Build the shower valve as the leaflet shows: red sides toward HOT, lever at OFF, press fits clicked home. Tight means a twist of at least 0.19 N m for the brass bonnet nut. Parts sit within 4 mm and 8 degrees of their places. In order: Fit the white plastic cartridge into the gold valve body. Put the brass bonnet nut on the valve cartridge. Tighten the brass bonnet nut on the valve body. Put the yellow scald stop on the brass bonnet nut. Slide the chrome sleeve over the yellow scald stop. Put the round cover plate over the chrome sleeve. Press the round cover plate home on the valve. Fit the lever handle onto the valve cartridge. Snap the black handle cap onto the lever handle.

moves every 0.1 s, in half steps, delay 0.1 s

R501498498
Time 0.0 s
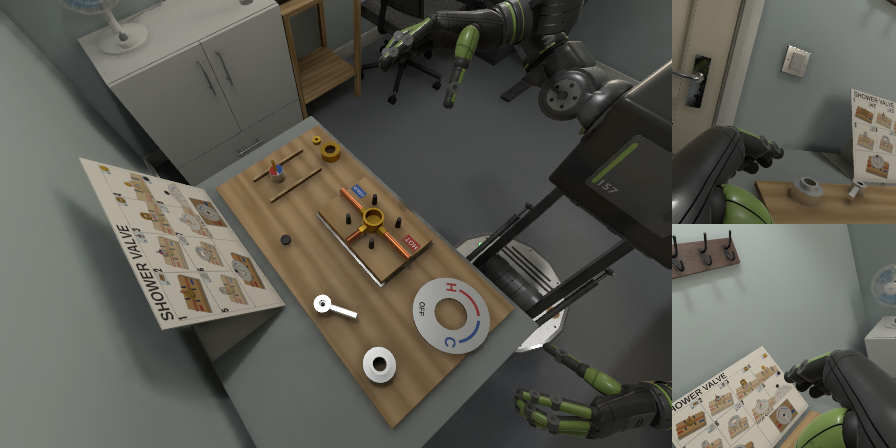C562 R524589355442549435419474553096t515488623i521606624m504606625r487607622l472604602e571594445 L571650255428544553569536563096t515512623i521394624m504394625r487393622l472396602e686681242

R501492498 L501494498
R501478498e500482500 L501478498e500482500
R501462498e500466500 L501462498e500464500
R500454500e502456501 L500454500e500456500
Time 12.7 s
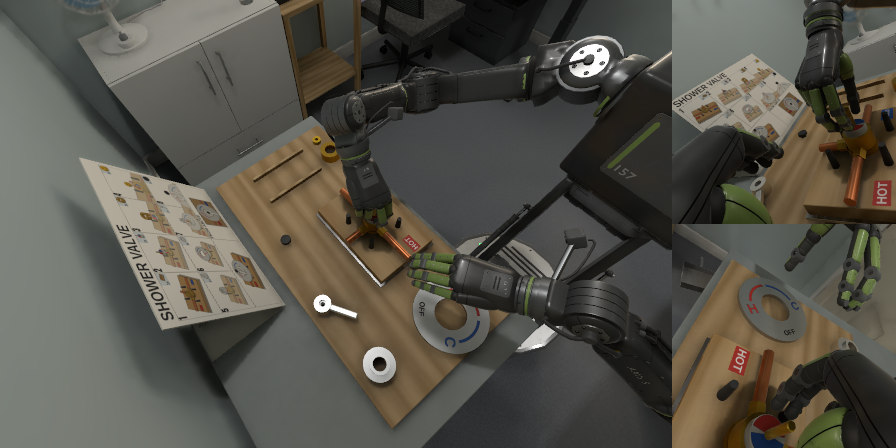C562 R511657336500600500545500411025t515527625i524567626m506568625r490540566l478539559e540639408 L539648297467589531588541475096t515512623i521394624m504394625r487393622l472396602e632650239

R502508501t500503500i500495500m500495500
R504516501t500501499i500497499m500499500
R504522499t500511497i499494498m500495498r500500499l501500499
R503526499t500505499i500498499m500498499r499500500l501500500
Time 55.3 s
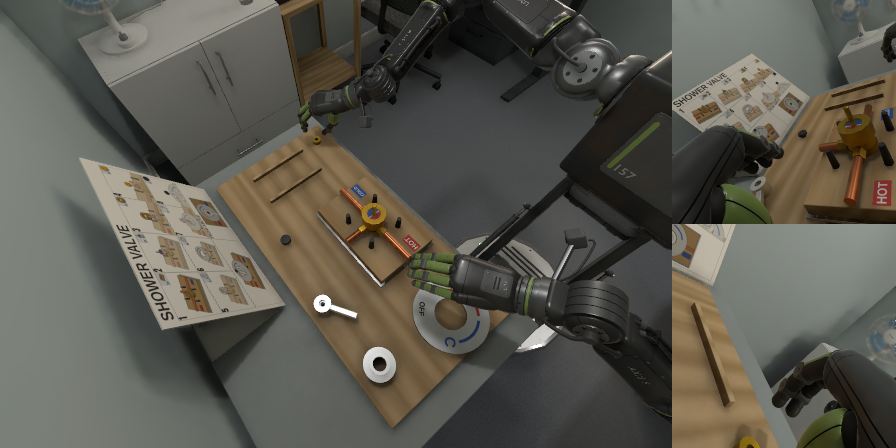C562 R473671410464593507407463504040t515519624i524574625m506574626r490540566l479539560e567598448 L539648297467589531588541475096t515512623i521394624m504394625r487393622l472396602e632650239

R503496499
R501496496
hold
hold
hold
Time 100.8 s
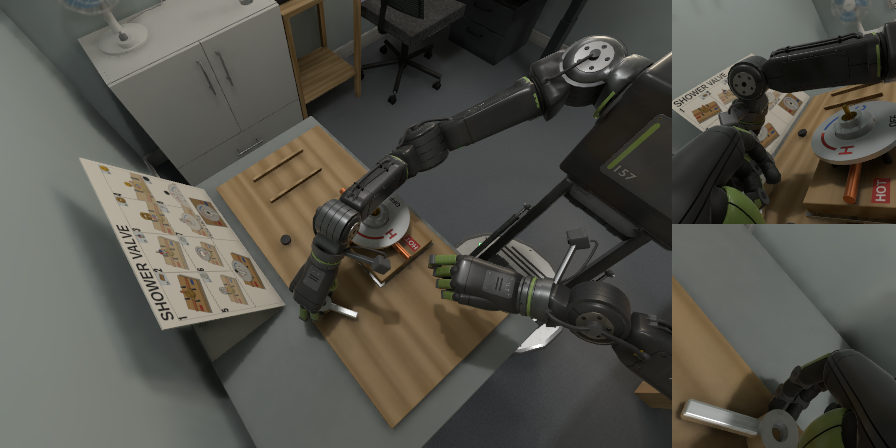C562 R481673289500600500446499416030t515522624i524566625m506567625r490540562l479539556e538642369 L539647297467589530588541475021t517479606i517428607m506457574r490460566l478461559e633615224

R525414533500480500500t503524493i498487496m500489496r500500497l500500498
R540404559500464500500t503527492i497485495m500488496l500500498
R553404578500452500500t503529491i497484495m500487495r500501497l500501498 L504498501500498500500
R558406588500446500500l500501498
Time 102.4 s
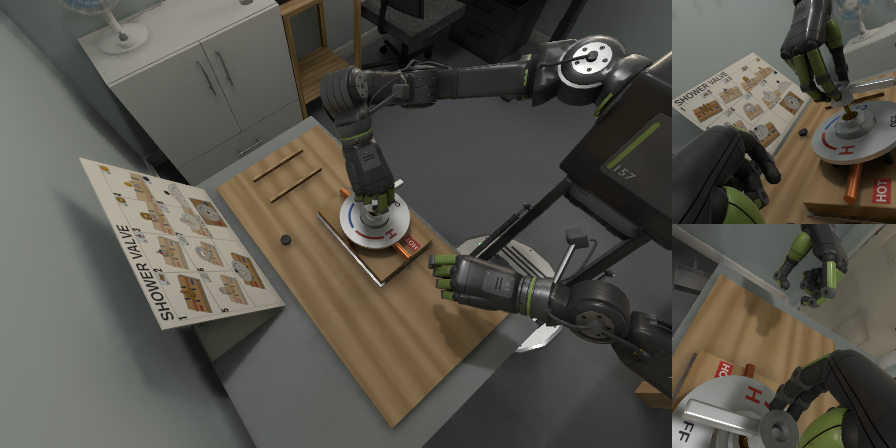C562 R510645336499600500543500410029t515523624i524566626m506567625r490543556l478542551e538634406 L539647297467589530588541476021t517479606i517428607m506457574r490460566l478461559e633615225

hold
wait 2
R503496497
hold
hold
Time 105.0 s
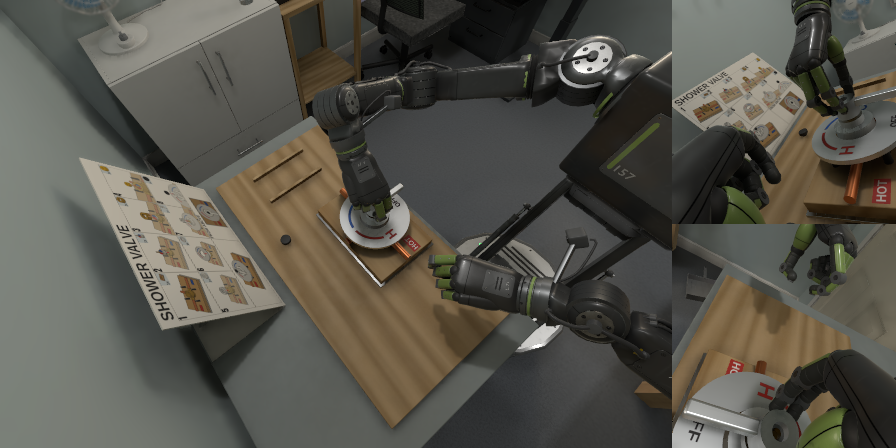C562 R510651336507600505543501410030t515522624i524567626m506568625r490543556l478542551e537634406 L539647297467589530588541476021t517479606i517428607m506457574r490460566l478461559e633615225

R504498499t500497500i500503500m500503500
Rt500496500i500505500m500505500
Rt500492500i500512500m500510500r500498504l500499504
R502496501t500494500i500509500l500499503
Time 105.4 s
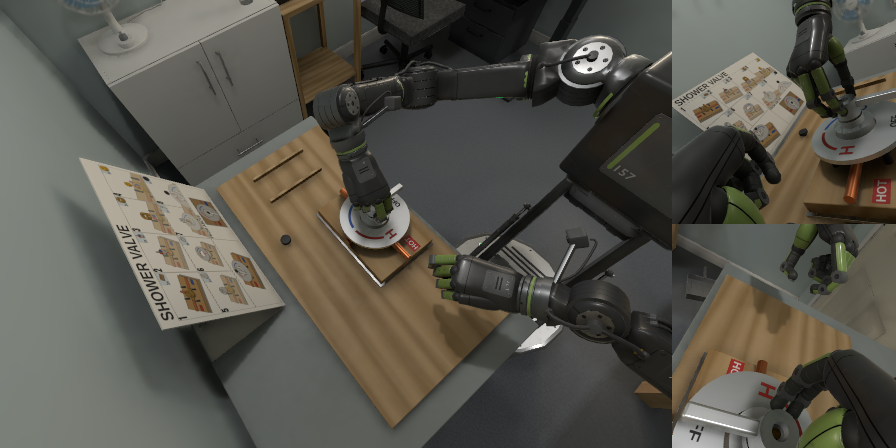C562 R511651336507600505543501410041t515517625i524573626m506573625r490543556l478541551e537634406 L539647297467589530588541476021t517479606i517428607m506457574r490460566l478461559e633615225

Rt500498500i500505500m501505500r500498507l501498506
Rr500499504l500500503
R504494499r500500504l500500503
R504480501496500507500r500500502l500500502
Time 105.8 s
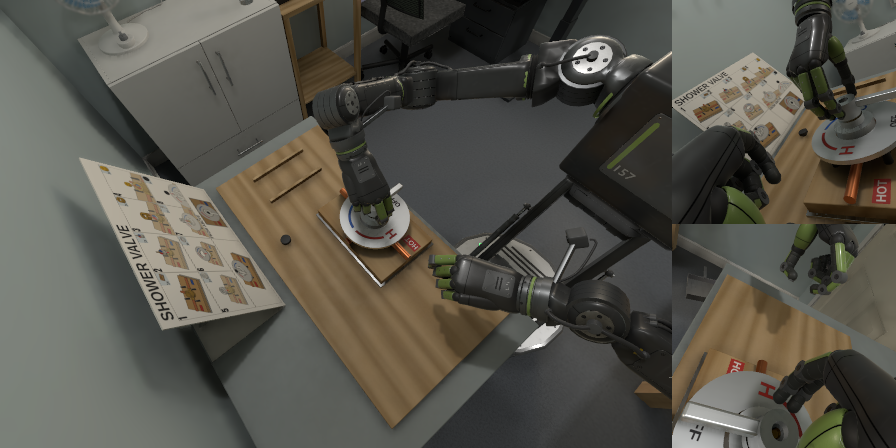C562 R511651336507600505543501410048t515515625i524578626m506578625r490541563l478540557e537633406 L539647297467589530588541476021t517479606i517428607m506457574r490460566l478461559e633615225

R503466503492500512500t500507500i500493500m500494500r500499503l501499503
R503470503494500511500t500513500i500487500m500488500
R504482501496500505500i500487500m500488500
Rt500512500i500491500m500488500
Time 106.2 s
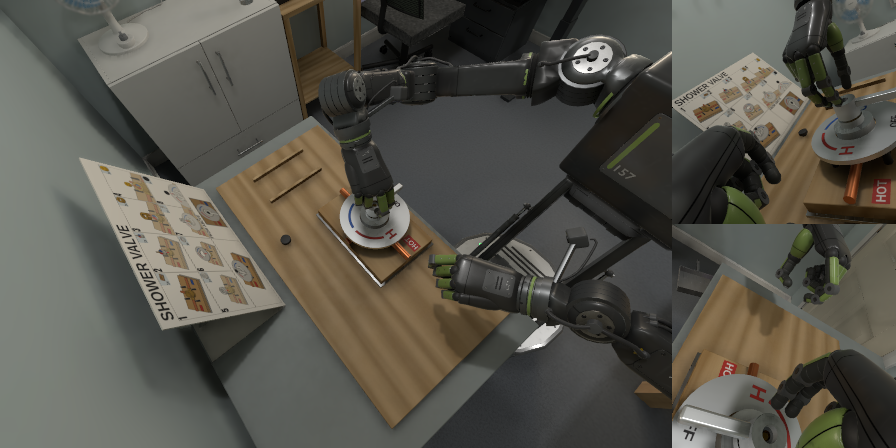C562 R510646337500600500543500410025t515527625i524566626m506567625r490540566l479539559e538632408 L539647297466589530588541476021t517479606i517428607m506457574r490460566l478461559e633615225

R503500499499500502500t500504500i500493500m500495500
R504508499t500504500m500495500
R504514499t500503499i500496499m500498499
R504522501t501512497i499494498m500494498r500501499l500500499
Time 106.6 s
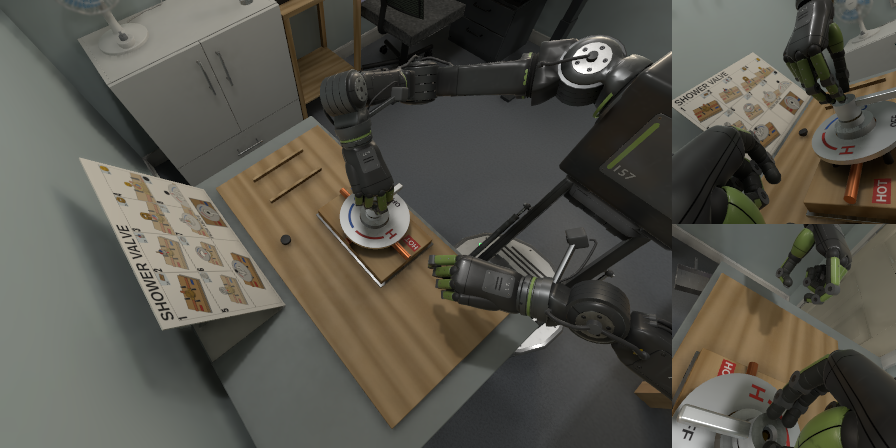C562 R510647336500600500543500410015t515531625i524560626m506561625r490540566l479539560e538633409 L539647297467589530588541476021t517479606i517428607m506457574r490460566l478461559e633615225

R502526501t500502500i500500499m500499500r500500501l501500500
R502536501t501505499i500497499r500501500
R501544498t502508498i499496499m499500500r500500499l500500499
R500544500r500500497l500500498
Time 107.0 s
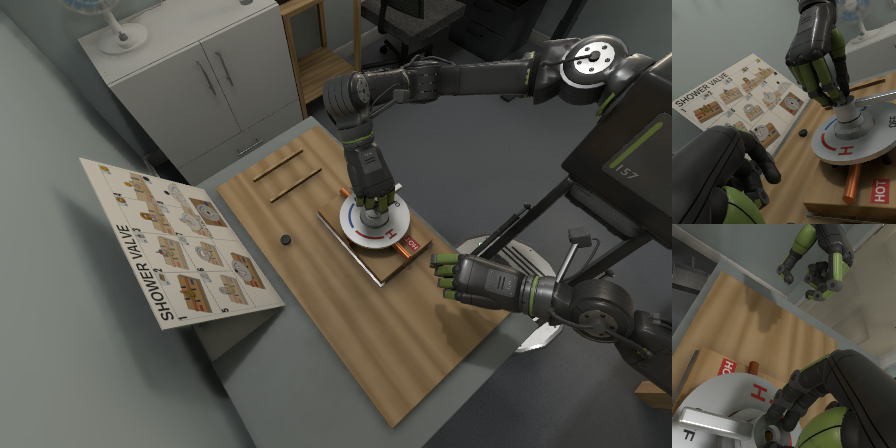C562 R511648336498600498543499410014t514530625i524559624m506559624r490540566l479539559e539633409 L540647297466589530588541476021t517479606i517428607m506457574r490460566l478461559e633615225

R500542500l500500497
R498526499i500497500r500500497
R498510499l500501498
R500496500r500501498
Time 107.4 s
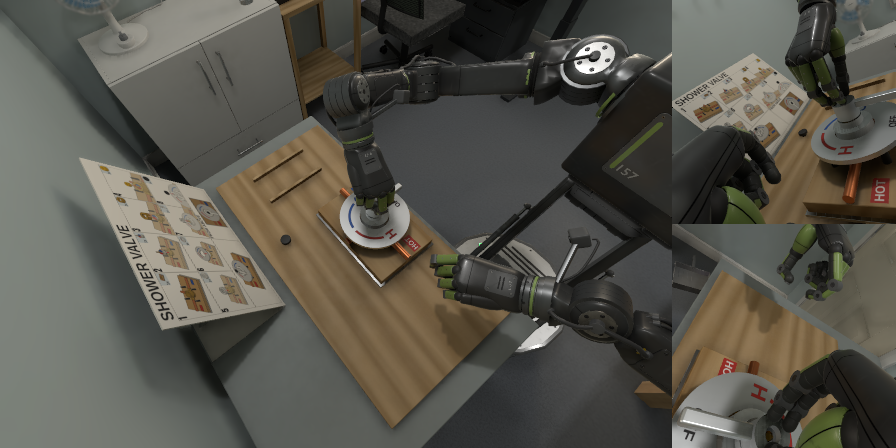C562 R510648336499600500543500410012t514531624i524559625m506559624r490540562l479540556e538633409 L539647297467589530588541476021t517479606i517428607m506457574r490460566l478461559e633615225

R502484501m501500500
R505476497t500501499i500504500m501504500r500500501l500500501
R507474498t499487501i501514501m501512501r500500502l500500502
R506484500t499480502i500519501m500517501r500499505
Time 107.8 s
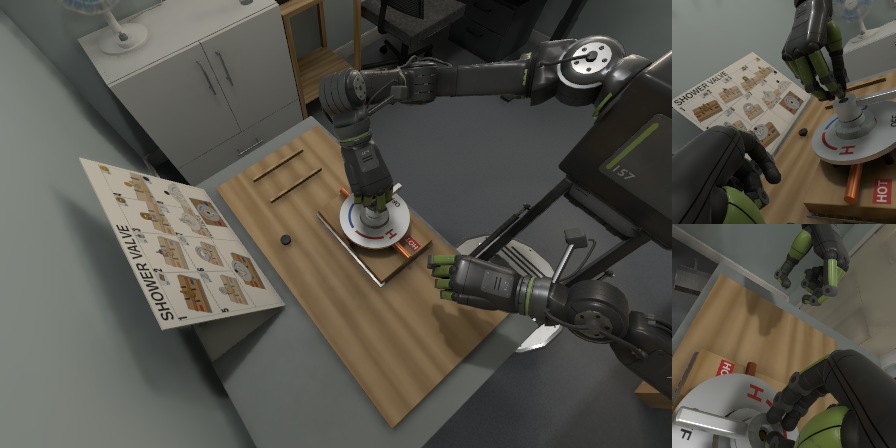C562 R510645336500600500543500410013t515534623i524561625m507563624r491541562l479540556e538632408 L539647297466589530588541476021t517479606i517428607m506457574r490460566l478461559e633615224

Rt500483501i500516501m500514501r500499503l500500502
R502498501r500500502
Ri500503500
Rl500499501
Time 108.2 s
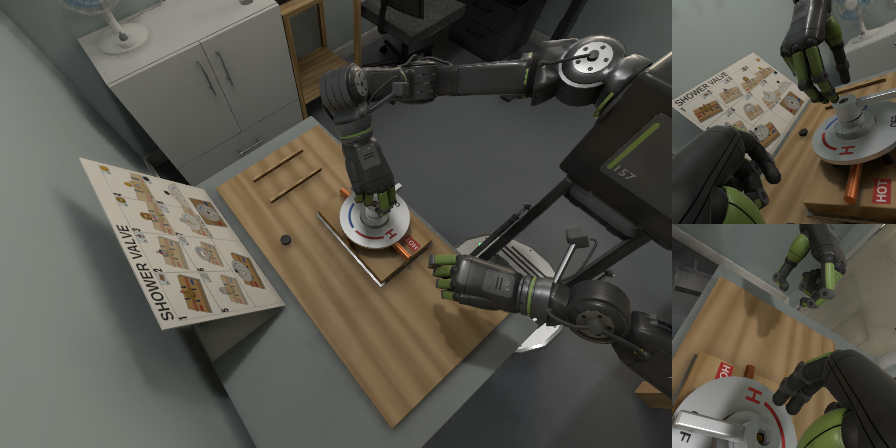C562 R510644337500600500543500410044t515517624i524577626m507577625r491540565l478540558e537632407 L539647297467589530588541476021t517479606i517428607m506457574r490460566l478461559e633615225

R503498499500502500500t500501500i500498500m500498500
R494498498498506499500
R480498498496514501500
R449506496489532503500t500501500
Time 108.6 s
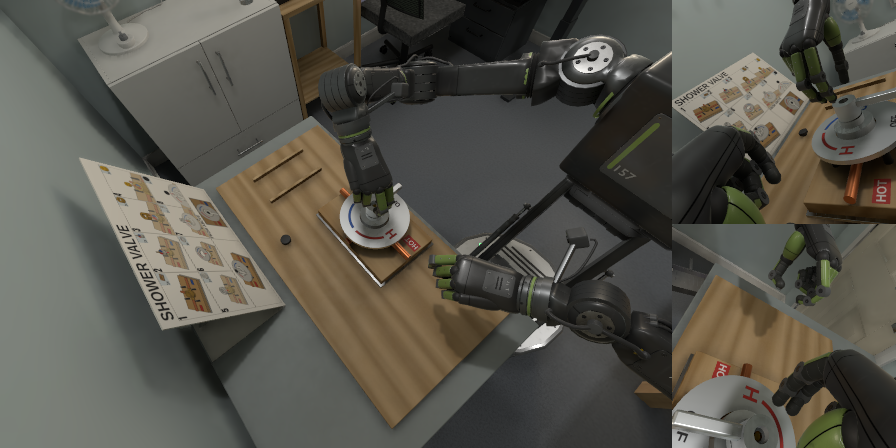C562 R508644336500600498538499408042t515518624i524575626m506575625r491540566l478539559e538632408 L539647297466589530588541476021t517479606i517428607m506457574r490460566l478461559e633615225

R420518493484552505500
R402536492480566508500
R392554488479572512500e519524521
R389562487480574517500
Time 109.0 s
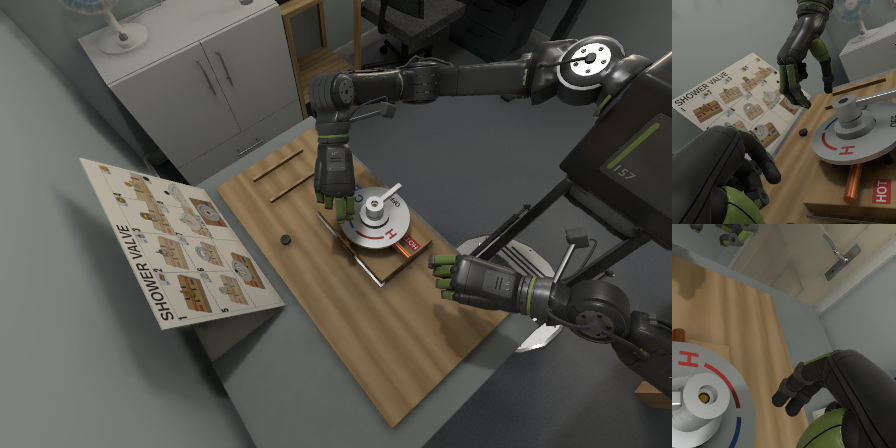C562 R487652333492599487495486401041t515519624i524575626m506575625r491540566l478539559e540635411 L539647297467589530588541476021t517479606i517428607m506457574r490460566l478461559e633615225

R389564485481576519500
R394564485483574520500
R402558483487568521500
R429540486492550518500
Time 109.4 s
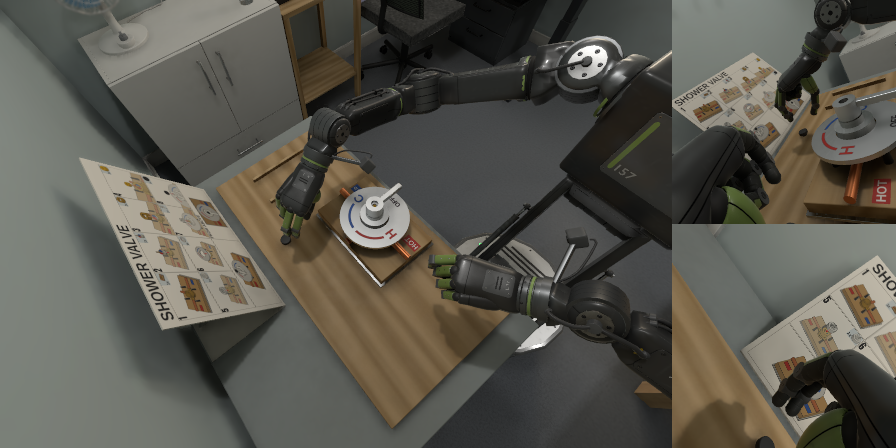C562 R463666330472595485448471420041t515519624i524575626m506575625r491540566l478539559e542643408 L539647297466589530588541476021t517479606i517428607m506457574r490460566l478461559e633615224

R457520490494532513500
R482506496498516508500
hold
hold
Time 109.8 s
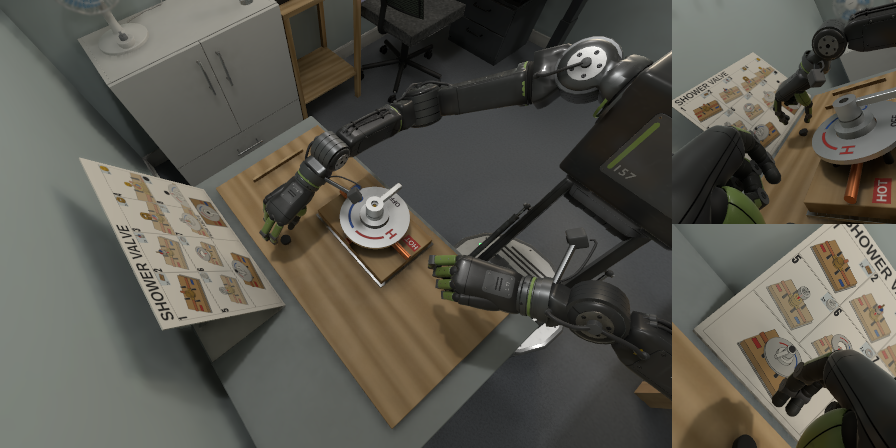C562 R457669329464592487438466429041t515519624i524575626m506575625r491540566l478539559e542646404 L539647297466589530588541476021t517479606i517428607m506457574r490460566l478461559e633615225

R503498499
R503498499501500498500
R501496498502500492500
R499498497506500483500
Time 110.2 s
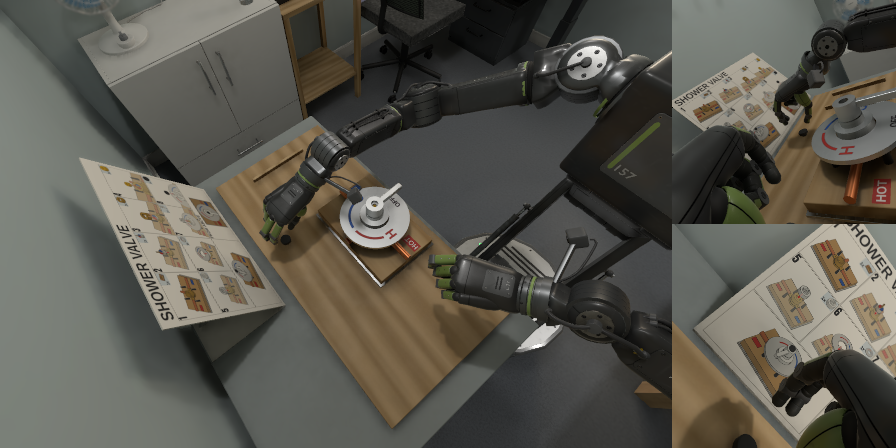C562 R457669329466593488438468429041t515519624i524575626m506575625r491540566l478539559e542645403 L539647297467589530588541476021t517479606i517428607m506457574r490460566l478461559e633615225

R497504497511500466500
R495512496515502452500
R497524495513502458500
R501534498509500471500t500505500i500494500m500495500
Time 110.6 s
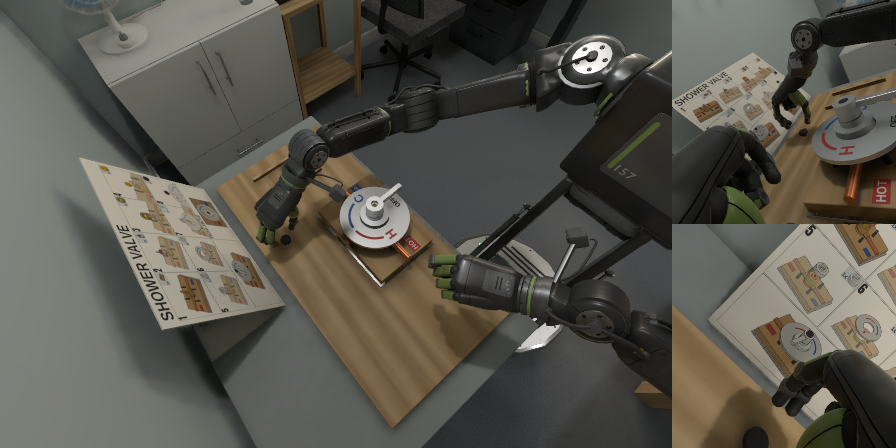C562 R456673328494600498432494427041t515519624i524575626m506575625r491540566l478539559e536638390 L539647297466589530588541476021t517479606i517428607m506457574r490460566l478461559e633615225

R502532501506500487500
R502520501i500494500m500495500
R504510501t500504500i500493500m500495500
R504502501t500504500i500494500m500495500
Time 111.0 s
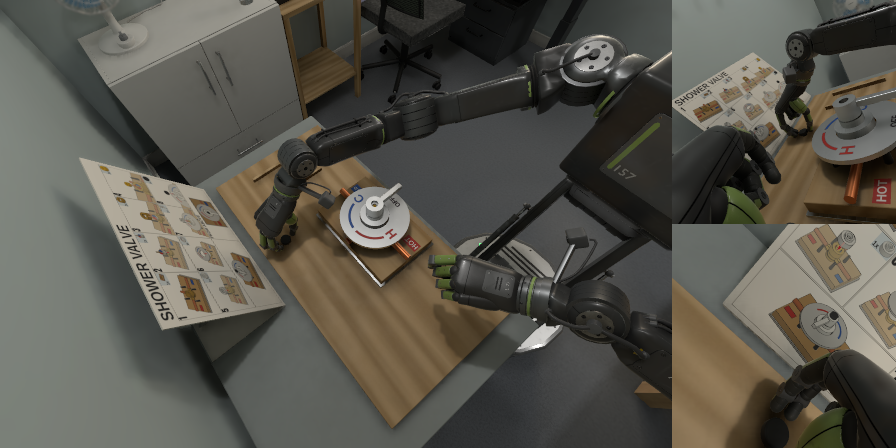C562 R456678328500600500432500427030t515524624i524568626m506569625r491540566l478539559e535638387 L539647297466589530588541476021t517479606i517428607m506457574r490460566l478461559e633615225

Rt500504500i500493500m500495500
Rt500504500i500493500m500495500
Rt500504500i500493500m500495500
Rt500499500i500499499m500495500
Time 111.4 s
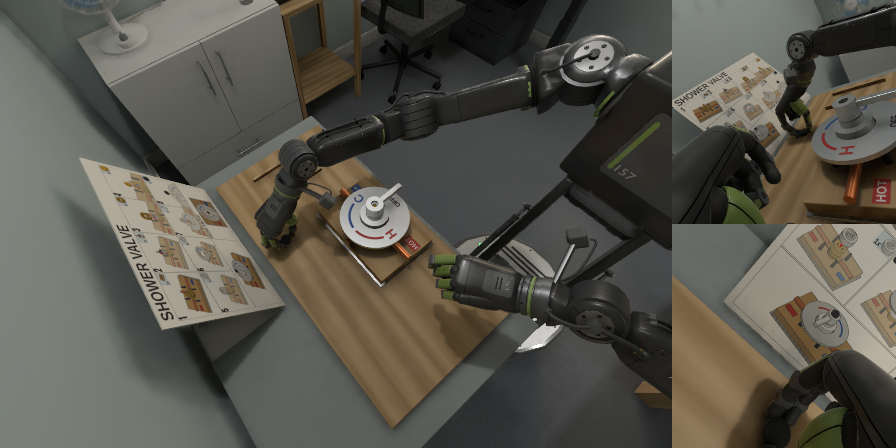C562 R456678328500600500432500427020t515526625i524560627m506562626r491540566l478539559e535638387 L539647297467589530588541476021t517479606i517428607m506457574r490460566l478461559e633615225

R503496499m500497500
R504484499t501509498i499494498m500498499l501500500
R506466500t501517496i499490498m500496498r500500497l501501498
R520438502500496500500
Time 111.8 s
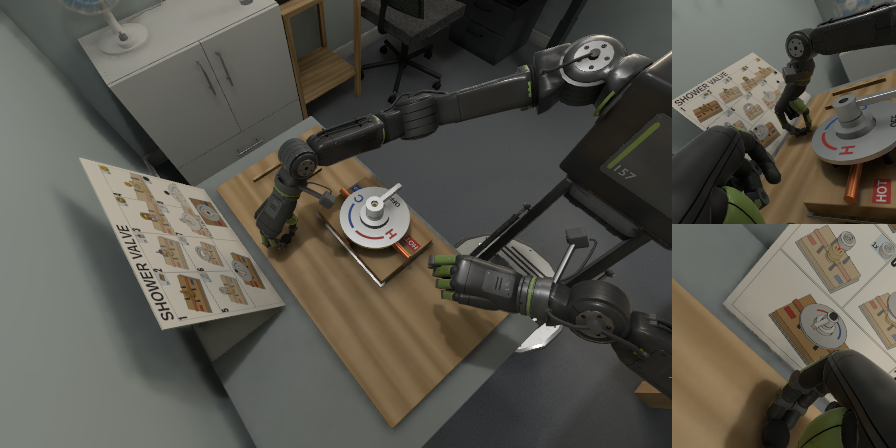C562 R457674329500600500432500427018t515527624i525559626m507561626r491540564l479540558e535637387 L539647297467589530588541476021t517479606i517428607m506457574r490460566l478461559e633615225

R542418505500492500500m499495497l501500497
R569408508500488500500i498491497m499494497r499500497l500500498
R593406511500484500500t503516496i497490497m499493497l500500498
R605408513501480498500t503518495i497490496r500500497l500500498
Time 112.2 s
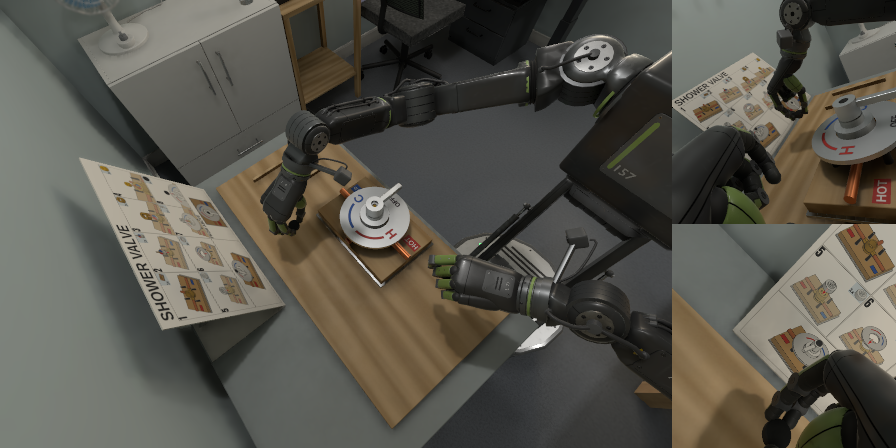C562 R470657330499600500438500421018t514527624i525559626m506561625r490540561l479540556e536635398 L539647297467589530588541476021t517479606i517428607m506457574r490460566l478461559e633615225

R610410512501480498500t503519495i497489496m500493497r500501497l500501498
R610424512501480498500i498489496l500501498
R608444512501480498500r500501497l500501498
R606468511501480498500e516492547
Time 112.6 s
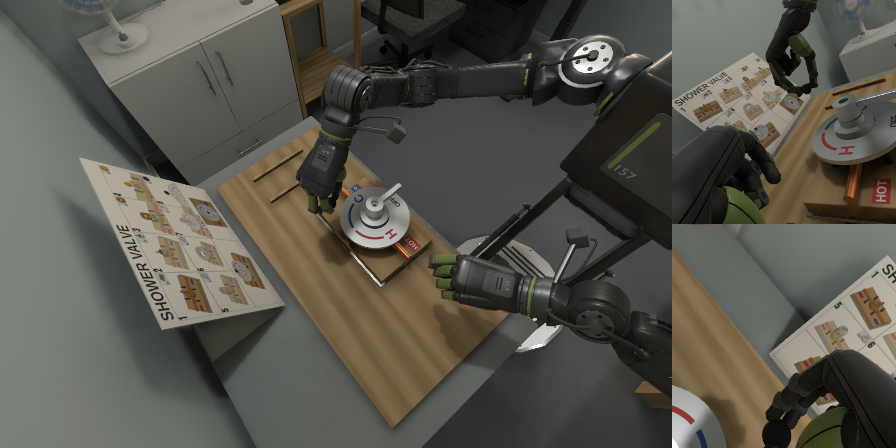C562 R492641334499600501450500413017t514528625i524559626m506561625r490541558l478541553e538633409 L539647297466589530588541476021t517479606i517428607m506457574r490460566l478461559e633615225

R599490511499480497500t504519494r500501498l500501498
R579508509499484496500
R555520505501490498500
R529524501t503518495r499501499
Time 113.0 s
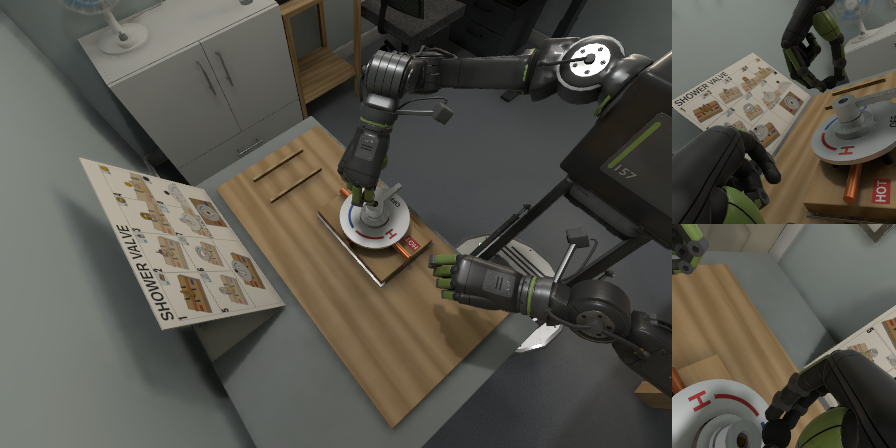C562 R509642336499600501460500408017t515528624i524559626m506561625r490542556l478542551e543633418 L539647297466589530588541476021t517479606i517428607m506457574r490460566l478461559e633615225

R513522500501498498500
R504512499
hold
hold
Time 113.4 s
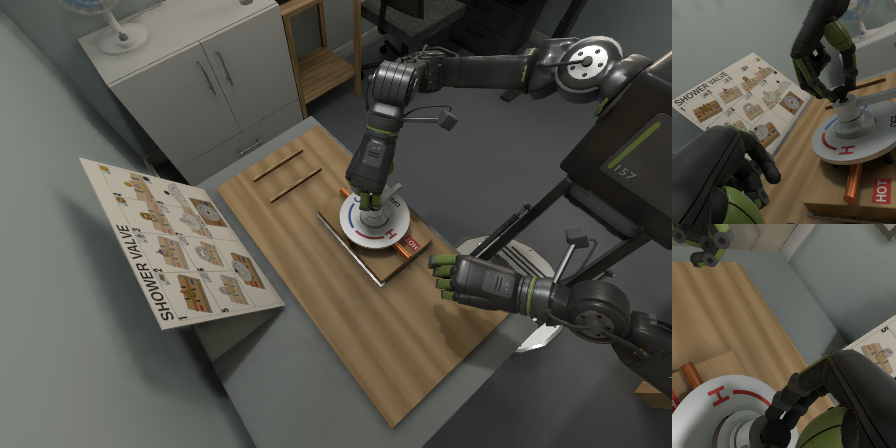C562 R510646336500600501461501408017t515528624i524559626m506561625r489542556l478542551e544634419 L539647297467589530588541476021t517479606i517428607m506457574r490460566l478461559e633615225

hold
R503502499499500497500
R501506498497500495500
R501506498497500495500
R503504499
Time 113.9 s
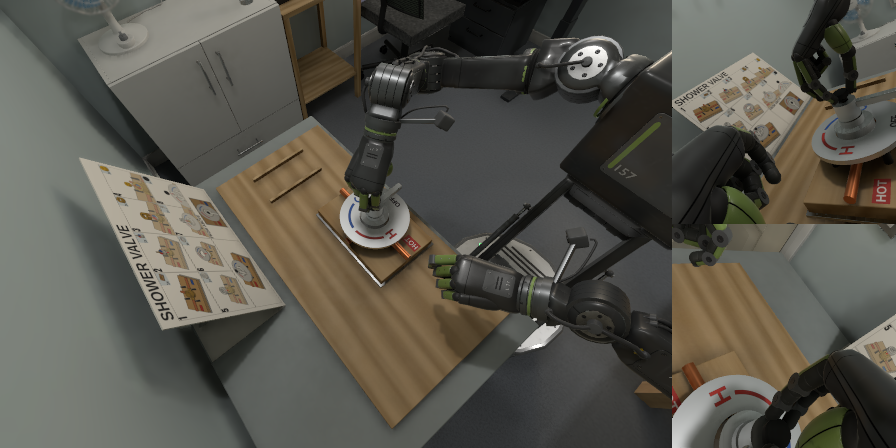C562 R510647336503600499461501408017t515528624i524559626m506561625r489542556l478542551e544634419 L539647297467589530588541476021t517479606i517428607m506457574r490460566l478461559e633615225

R503504499i497488496r500501500
R502504501
hold
R502502501
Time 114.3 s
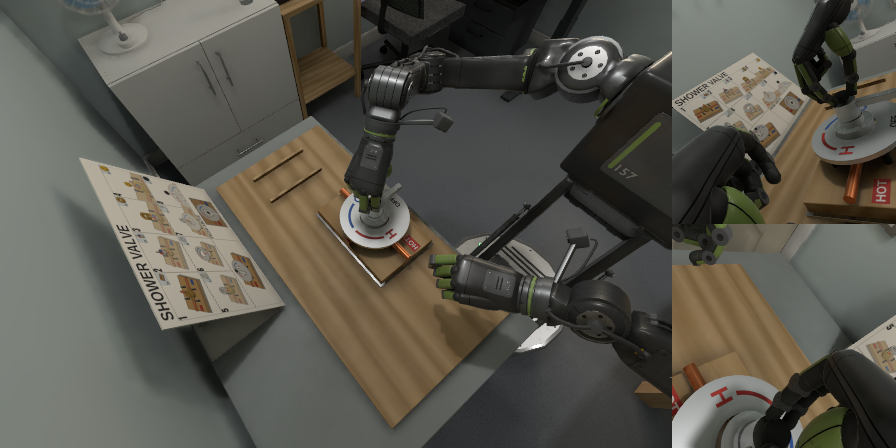C562 R510648336503600499461500408017t515528624i524559626m506561625r490543556l478542551e544635420 L540647297466589530588541476021t517479606i517428607m506457574r490460566l478461559e633615225

hold
L502498501
hold
R502500501i498488495m500494498
R502496501
R502496501501500498500
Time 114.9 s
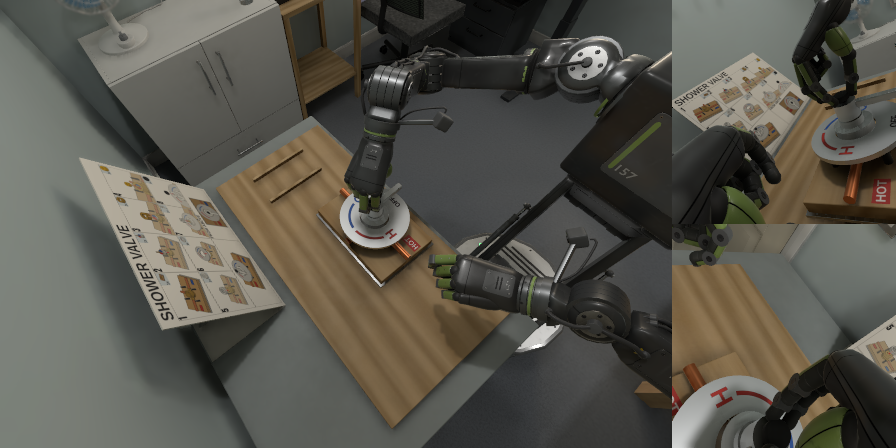C562 R510648336503600499461501408017t515527625i524559626m507561625r490543556l478542551e544635419 L539647297467589530588541476021t517479606i517428607m506457574r490460566l478461559e633615225

R501496498
R500500500
R498502499
R499502497
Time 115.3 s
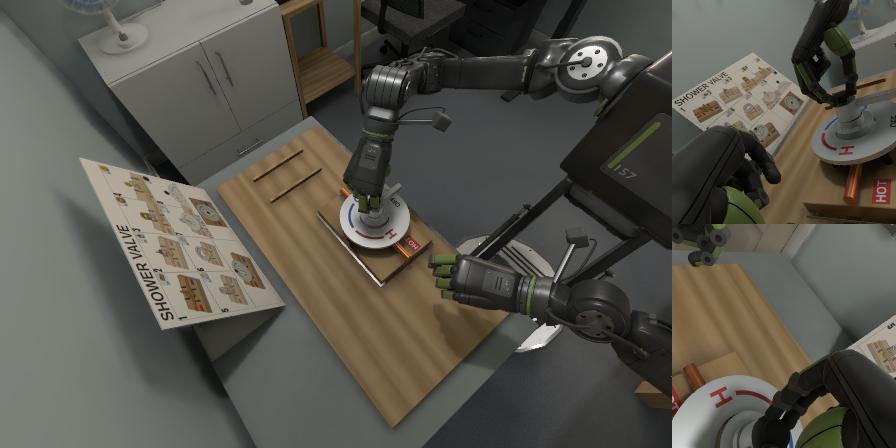C562 R510648336504600499461501408017t516527625i524559626m507561625r490543556l478542551e544635419 L539647297466589530588541476021t517479606i517428607m506457574r490460566l478461559e633615225

R501502496
R503502497
R505502497
R507502498m499496499
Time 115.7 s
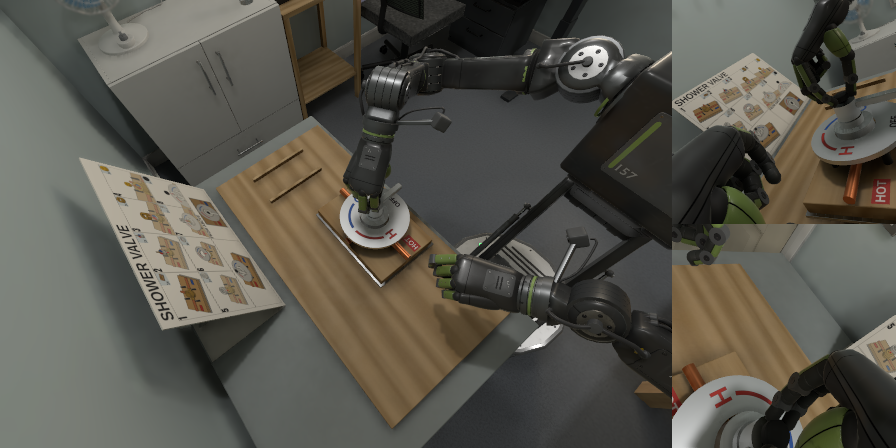C562 R510648336504600499461501408017t516527625i524558625m507560625r490543556l478542551e544635419 L539647297467589530588541476021t517479606i517428607m506457574r490460566l478461559e633615225

R508502501
R507502504
R504502506
R501502504501500498500
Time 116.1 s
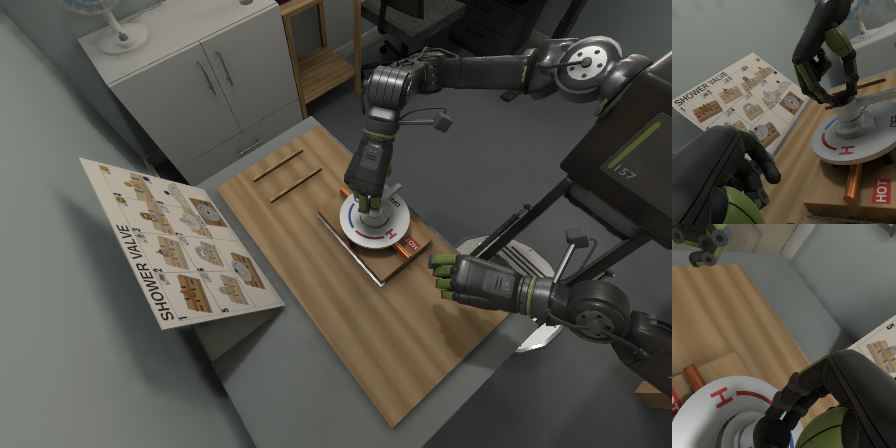C562 R510648336504600499461500408017t515527625i524558626m506561625r490543556l478542551e544635420 L539647297466589530588541476021t517479606i517428607m506457574r490460566l478461559e633615225

R499502504
R497502501
R498502499
R501502498
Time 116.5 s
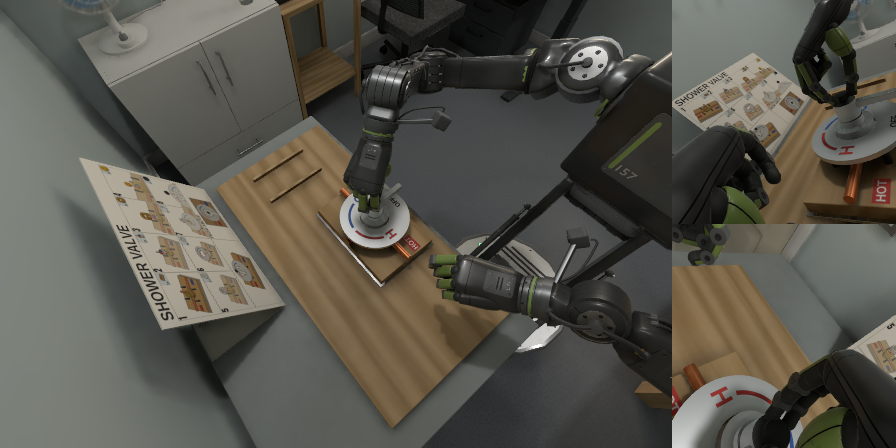C562 R510648336504600499461500408017t515527625i524558626m506560625r490543556l478542551e544635419 L540647297466589530588541476021t517479606i517428607m506457574r490460566l478461559e633615225

R503504499
hold
hold
Rt501510498i499494498m500498499
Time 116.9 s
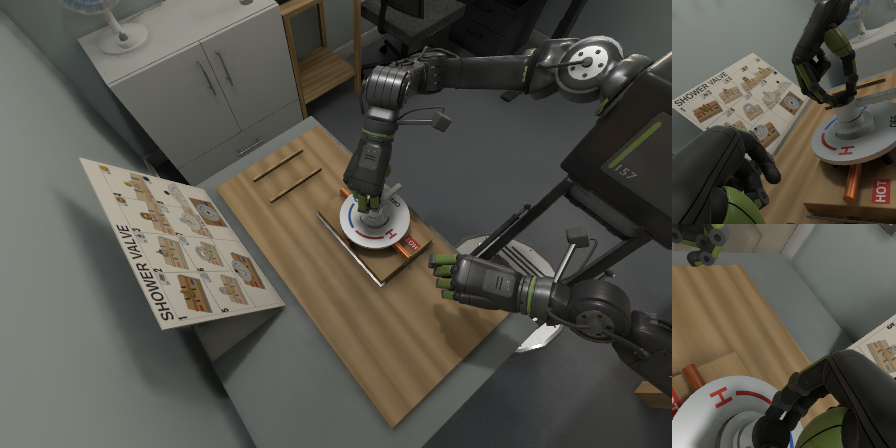C562 R510648336504600498461500408017t516527625i524558626m506560625r490543556l478542551e544635419 L539647297466589530588541476021t517479606i517428607m506457574r490460566l478461559e633615225

Rt500499500i500499500m500499500
R504502499t500498500i500502500m500502500
Rt500497500i500505500m500505500
Rt500493499i501515500m500513500r500499502l500499501
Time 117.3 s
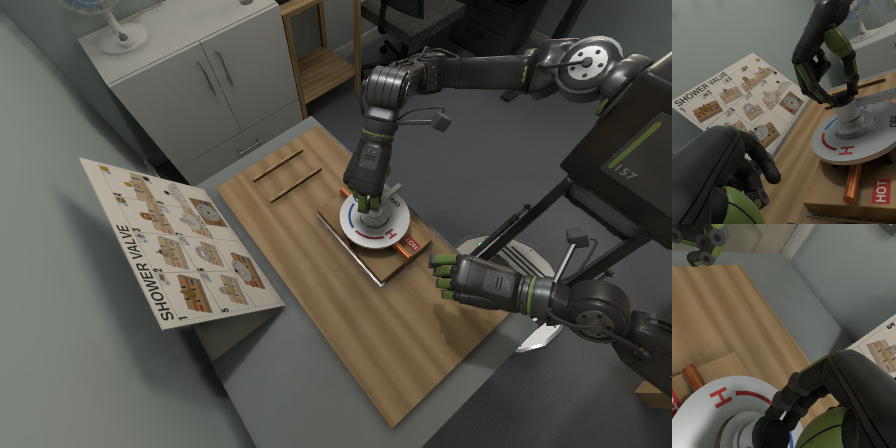C562 R510648336504600499461500408021t515524625i524558625m506560625r490543556l478542551e544635419 L539647297467589530588541476021t517479606i517428607m506457574r490460566l478461559e633615225

Rt500493499i501517500m500514501r500500504l501498505
Rt500497500i499513500m500513501r500499505l500499503
Rt500502500i499503500m500503500r500499503l501499505
Rt500504500i499498500m500499500r500497504l501499504
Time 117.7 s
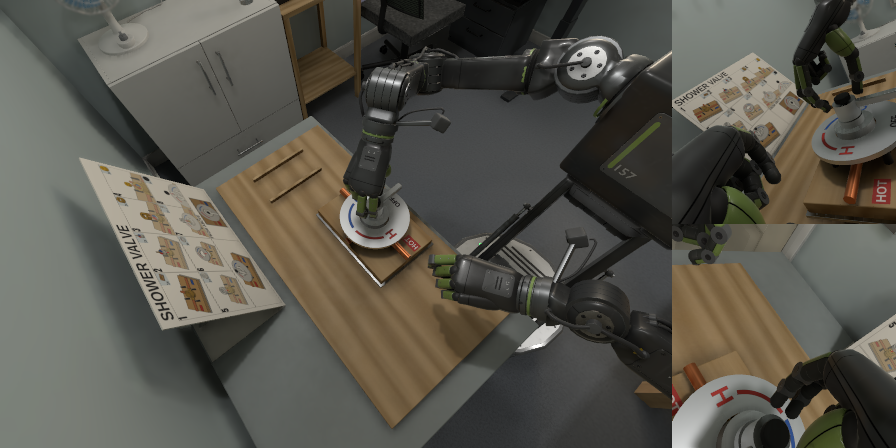C562 R510648336505600499461501408042t515518624i524575625m506575625r490542560l478540555e544635419 L539647297467589530588541476021t517479606i517428607m506457574r490460566l478461559e633615225

R502494501m500497500r500498504
Rr500499504l500499502
Rl500500501
Rr500500502l500500501
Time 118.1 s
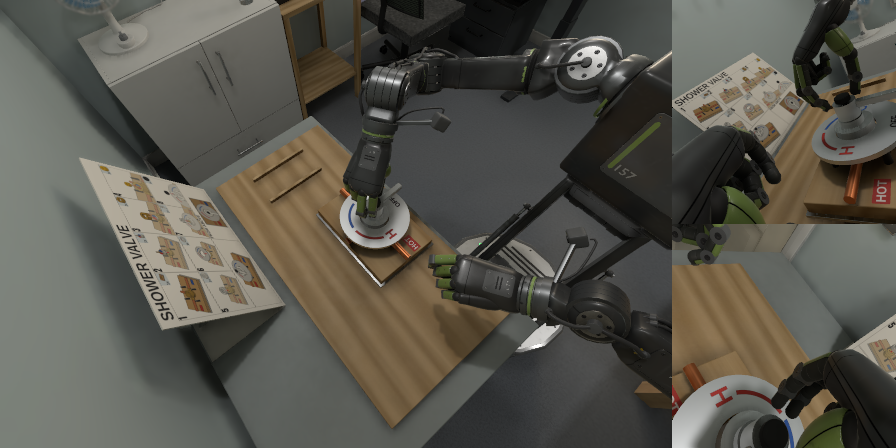C562 R510648336505600499461501408036t515522624i524572625m506572625r490540565l478539559e544635419 L539647297466589530588541476021t517479606i517428607m506457574r490460566l478461559e633615225

hold
hold
R508484502501500504500
R509472505501500509500t500505500i500494500m500494500
R507474504t500512500i500488500m500488500
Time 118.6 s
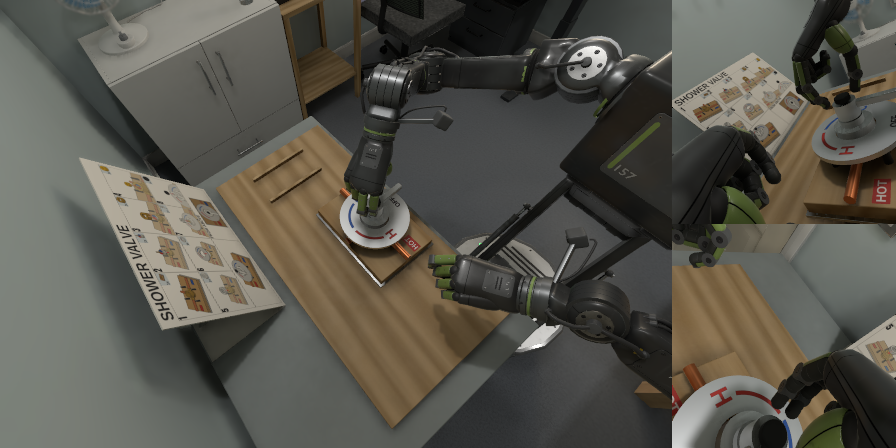C562 R510645336502600499461500408034t515522624i524571625m506571625r490540566l478539560e544634420 L539647297467589530588541476021t517479606i517428607m506457574r490460566l478461559e633615225

R505484504501500504500
R504494501t500506499i500497499m500497499r500500499
Rt500502500i500496500m500496500r500501500
R503502499t500503500i500496500m500495500
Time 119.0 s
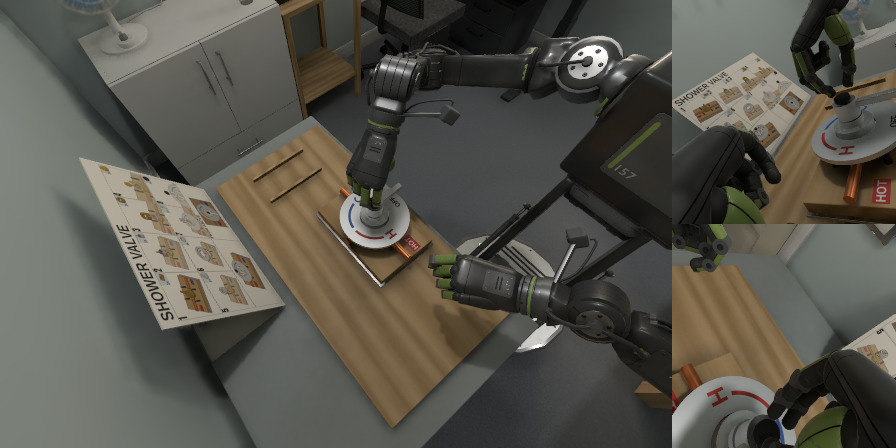C562 R511644337500600500461500408015t515532624i524562625m506562625r490540566l478539560e544633420 L539647297467589530588541476021t517479606i517428607m506457574r490460566l478461559e633615225

Rt500502500i500496500m500496500
Rt500504500i500495500m500495500
Rt500504500i500495500m500495500
hold
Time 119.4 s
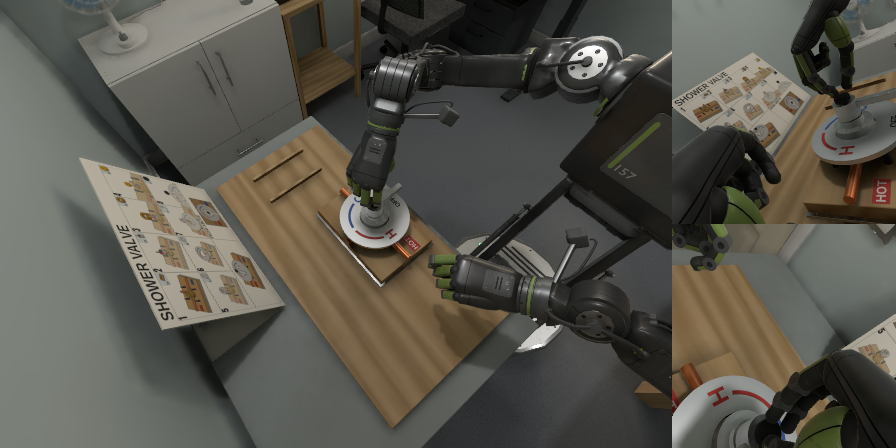C562 R511644337500600500461500408005t516536624i524556626m506555625r490541566l478539560e544633420 L539647297467589530588541476021t517479606i517428607m506457574r490460566l478461559e633615225

Rt499504500i500495500m500495500
R504500499t499504500i500496500
R504504499t500504500
R502510501t500502500
